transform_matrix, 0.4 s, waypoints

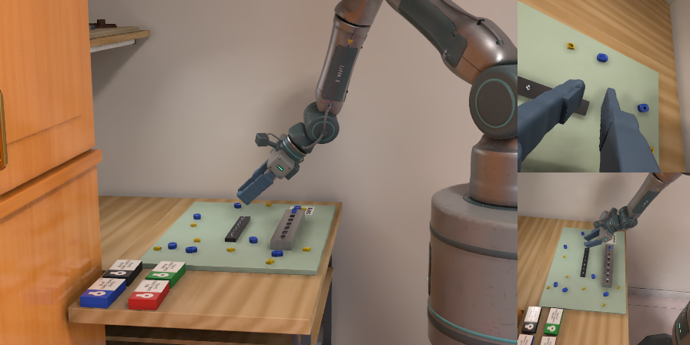R 680 -222 77, 72 12 -69, 33 -93 18, 26. Base. Camera -235 1508 536, 44 -87 -21, -89 -45 -1
matrix: 0.618 0.325 0.716 0.680 0.355 -0.928 0.115 -0.222 0.702 0.183 -0.689 0.077; gripper: 0.026
base: 0.000 0.000 0.000

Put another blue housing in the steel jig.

matrix: 0.790 0.471 0.393 0.749 0.519 -0.854 -0.020 -0.199 0.326 0.220 -0.919 0.066
